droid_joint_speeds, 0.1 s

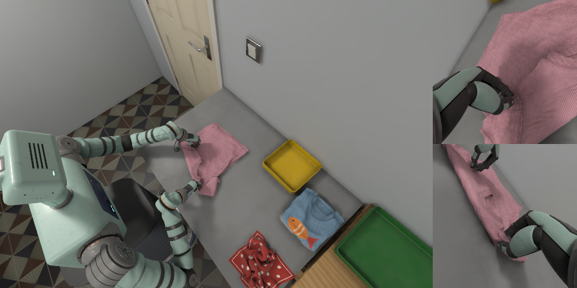R joints 20 34 -45 136 26 -105 85, 391 -112 23, 21 0 -98, 97 14 20, 0, tips 11 38 102, 14 48 105, 3 45 103. L joints 41 18 -26 99 56 -109 58, 521 83 19, -13 4 -99, -94 31 14, 0, tips 13 -36 102, 18 -46 104, 4 -46 103. Torso joints 223. Base. Camera 371 -455 983, 22 43 -88, 77 -63 -11

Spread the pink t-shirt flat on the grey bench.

[0.00, 0.00, 0.00, 0.00, 0.00, 0.00, 0.00, 1.00, 0.000, 0.000, 0.000, 0.000, 0.000, 0.000, 0.000, 0.000, 0.000, -0.01, 0.00, 0.00, 0.04, 0.02, -0.05, 0.03, 1.00, 0.000, 0.000, 0.000, 0.000, 0.000, 0.000, 0.000, 0.000, 0.000, 0.000, 0.000, 0.000, 0.00]
